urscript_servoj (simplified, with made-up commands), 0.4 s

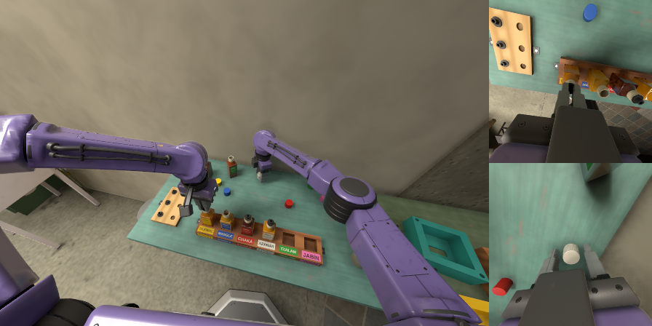R joints 83 0 86 40 -62 -98 -41, 628 -27 765, 0 0 -100, 93 36 1, 50. L joints 146 39 40 128 -40 -72 74, 382 158 888, 1 0 -100, -15 -99 0, 10. Torso joints 643. Base. Head 5 46. Camera 128 7 1360, 69 6 -72, 9 -100 0
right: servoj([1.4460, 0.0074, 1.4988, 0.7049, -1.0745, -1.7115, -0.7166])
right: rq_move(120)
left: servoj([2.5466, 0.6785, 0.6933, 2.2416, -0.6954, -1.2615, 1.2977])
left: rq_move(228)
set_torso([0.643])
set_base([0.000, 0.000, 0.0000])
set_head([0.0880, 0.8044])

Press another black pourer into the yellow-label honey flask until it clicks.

right: servoj([1.4421, -0.0102, 1.5008, 0.6712, -1.0733, -1.7135, -0.7321])
left: servoj([2.5088, 0.6813, 0.6907, 2.2378, -0.7306, -1.2451, 1.3015])
left: rq_move(239)
set_base([0.000, 0.000, 0.0002])
set_head([0.0897, 0.8036])
